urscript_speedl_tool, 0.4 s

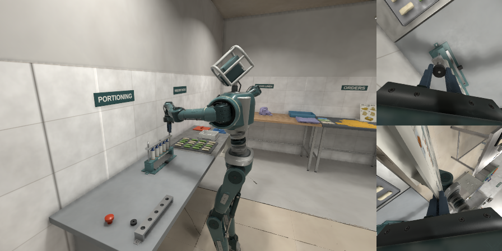R 384 386 1553, 12 68 -72, 80 -50 -34, 2. L -154 413 1416, -1 100 0, 40 0 -92, 29. Base. Camera 638, 0 25 97, 100 -1 0

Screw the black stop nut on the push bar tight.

speedl(in_tool([0.000, 0.000, 0.000, 0.00, 0.00, 0.00]), a=5) # right
rq_move(254) # right
speedl(in_tool([0.000, 0.000, 0.000, -0.02, 0.00, 2.06]), a=5) # left
rq_move(198) # left
set_base([0.000, 0.000, 0.000])
